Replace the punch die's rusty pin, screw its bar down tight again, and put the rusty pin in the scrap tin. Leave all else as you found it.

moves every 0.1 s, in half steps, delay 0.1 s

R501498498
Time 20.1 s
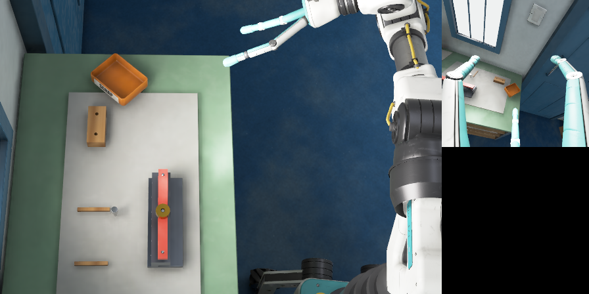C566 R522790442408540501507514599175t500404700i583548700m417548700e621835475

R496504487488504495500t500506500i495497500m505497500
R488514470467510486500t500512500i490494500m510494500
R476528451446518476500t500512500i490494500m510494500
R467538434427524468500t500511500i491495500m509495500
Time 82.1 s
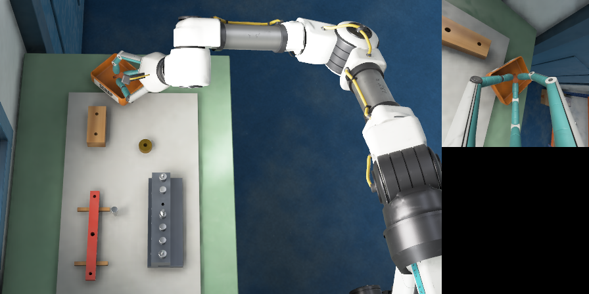C566 R466874459448577537524472593012t500488699i511506700m489506700e591832453

R501492498t500498500i502501500m498501500
R503466497t500495500i505503500m495503500
R504436491499500502500t500495500
R503414464488500508500i504502500m496502500
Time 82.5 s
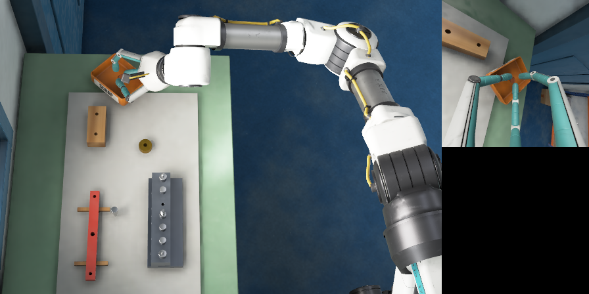C566 R466871459448577537524472593021t500483699i515508699m485509700e590832453

R504410431474500511500t500498501
R502418402463500516500
R503430385459498518500
R502444373458500512500e474518489
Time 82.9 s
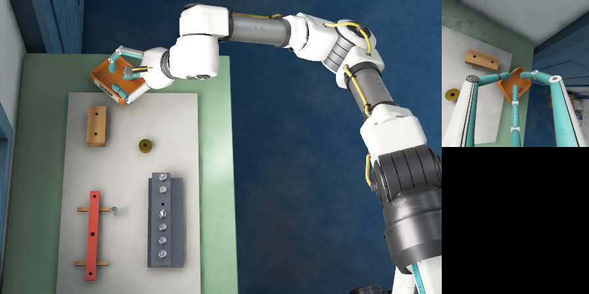C566 R466857447442577526526487596027t500480700i517510699m483510700e589831453

R499456369461502500500e457494495
R496470379468504488500
R495482391475506478500
R495490406480506474500e429404513
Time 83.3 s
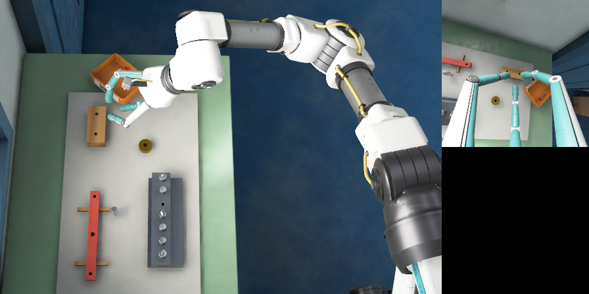C566 R465851425443581510527508596027t500480700i517510699m483510700e582830452

R497496422484506473500e434408508
R498498440489506476500e441442498
R499500452492506477500e436496478
R497502453494506477500e430530465
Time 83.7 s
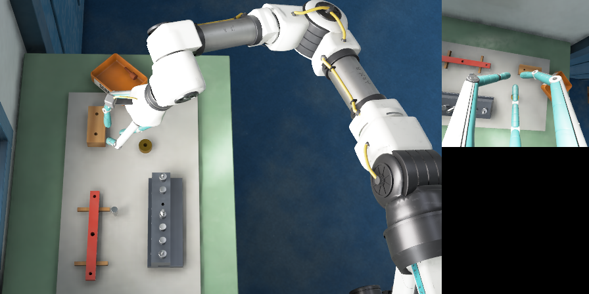C566 R466851412456590505533511594027t500480700i517510699m483510700e570815454

R495504452494504477500
R495504443495506474500
R493508421494508462500
R490516397493510452500e371518409
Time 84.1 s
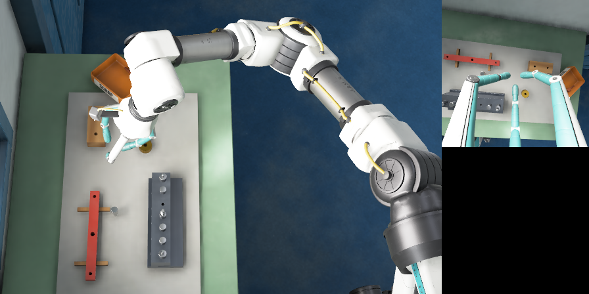C566 R466853405468595503537510593027t500480700i517510699m483510700e557820447

R487532379492512450500e378498411
R491546384497514457500e406482429
R497554405499514473500e442482456
R500550434499512488500e474484480
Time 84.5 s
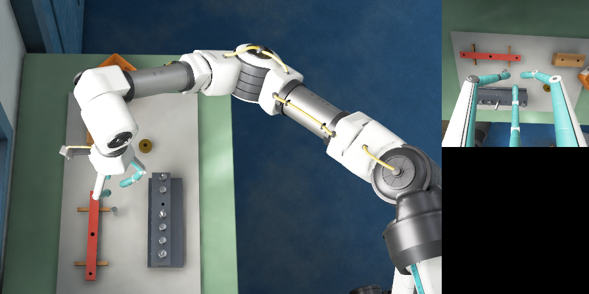C566 R465860384497600500546501589027t500480700i517510699m483510700e537822432

R502534462e493490496
hold
hold
hold
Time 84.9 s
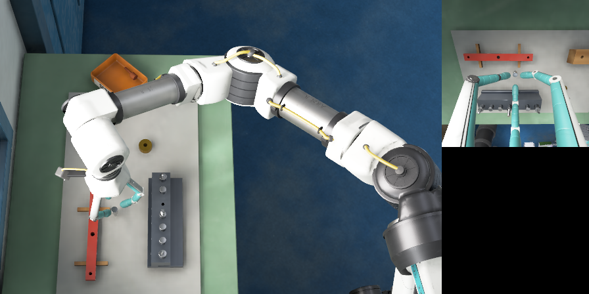C566 R465865378500600500549500587027t500480700i517510699m483510700e533820429

hold
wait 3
R504498501
hold
hold
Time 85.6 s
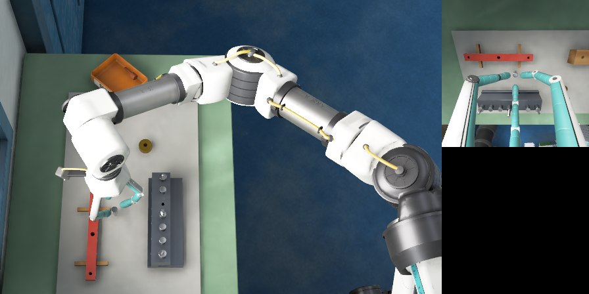C566 R465866378500600500549500587027t500480700i517510699m483510700e534820429

hold
R501508498
R501518496e503498503
R503528495502498499500e504496505
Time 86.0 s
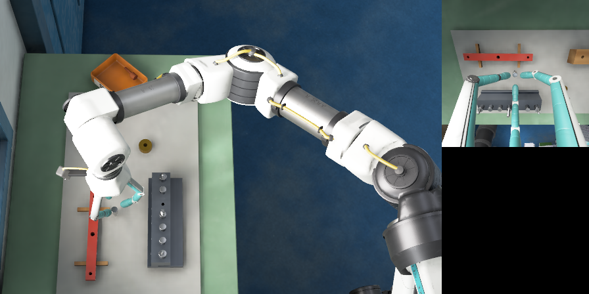C566 R466866378500600500549500587027t500480700i517510699m483510700e534820430

R501528496e504496507
R503528497e505502505
R501524498
R504520499
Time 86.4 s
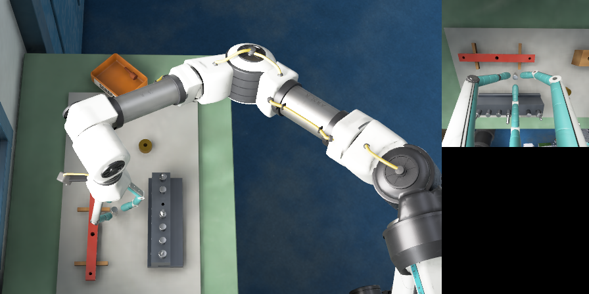C566 R465871378500600500549500587027t500480700i517510699m483510700e534819430

R504514499
R501508498
hold
R501498498
